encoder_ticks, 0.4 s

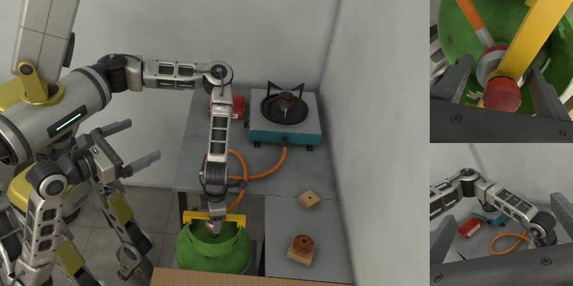R joints 38 15 -21 142 -114 69 12, 327 30 430, 27 96 -7, 96 -28 -10, 110. L joints 87 39 -116 98 -96 63 104, 434 179 41, 0 0 -100, 68 -73 0, 66. Torso joints 428. Base. Camera 819 -405 1017, -41 61 -68, 83 56 1
2483,2224,1806,3658,752,2836,2179,110,3043,2487,729,3160,956,2765,3228,66,428,0,0,2048

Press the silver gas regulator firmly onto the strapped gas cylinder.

2495,2222,1807,3656,754,2841,2188,110,3054,2485,722,3162,964,2764,2870,66,423,0,0,2048
